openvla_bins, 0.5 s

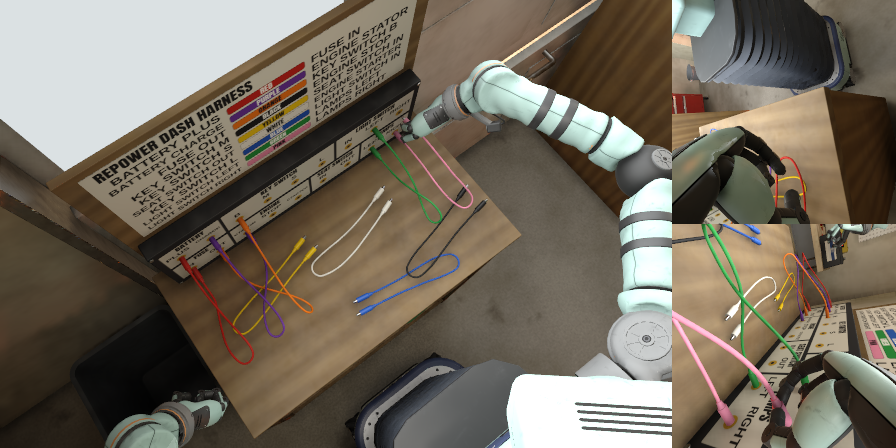R 149 -197 1068, -29 -13 95, -82 55 -17, 1, tips 15 28 90, 19 46 92, 6 38 53. L -233 283 887, -38 -20 90, -91 -11 -40, 10, tips 14 -23 90, 14 -56 91, 5 -36 63. Base. Camera 1075, 0 -31 -95

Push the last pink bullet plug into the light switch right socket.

123 123 127 118 141 143 0 128 128 128 128 128 128 128 128 128 128 128 128 128 128 128 33 128 128 128 128 128 128 128 128 128 128 128 128
